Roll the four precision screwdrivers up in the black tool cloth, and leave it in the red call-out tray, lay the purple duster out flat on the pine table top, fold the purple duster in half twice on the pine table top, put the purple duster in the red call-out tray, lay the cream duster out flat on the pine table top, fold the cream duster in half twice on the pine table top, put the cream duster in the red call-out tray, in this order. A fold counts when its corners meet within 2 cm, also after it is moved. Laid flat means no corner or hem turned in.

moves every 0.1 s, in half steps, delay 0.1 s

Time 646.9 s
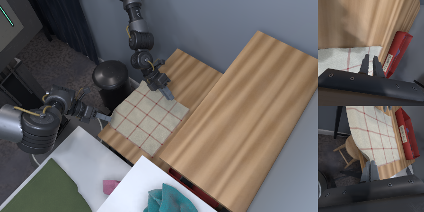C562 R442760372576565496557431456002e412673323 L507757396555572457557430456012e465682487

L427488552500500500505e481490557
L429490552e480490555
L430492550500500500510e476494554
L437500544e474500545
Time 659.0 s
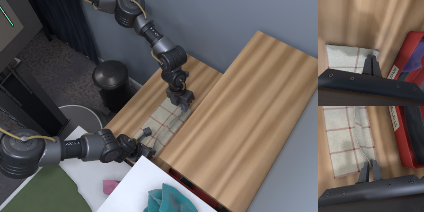C562 R488762336543587523577478440018e408665305 L523763383524595482575470441005e471671439

R510500494 L508498492499500498500
R511500490499500498500 L513500491497500497500
R513500489 L516500487497500497500
R514500487499500498500 L516500485497500495500
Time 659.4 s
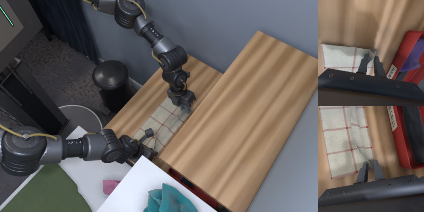C562 R489762335543588522577478440018e409666306 L525763381525595480575468442018e471672438

R516500487499500498500 L518500486497500495500
R516500487 L517500488497500495500
R515500489499500498500 L516500487497500497500
R513496489 L515496489497500495500
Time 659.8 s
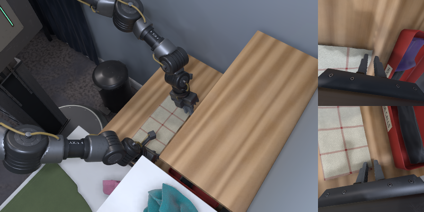C562 R493762332544587521576476440018e410667309 L529763378528594478574465442018e469672432

R508486492497500497500 L510486492497500495500
R505474497497500495500 L505474495497500495500
R500468500497500495500 L502468499497500497500
R500470500497500497500 L502470500497500497500
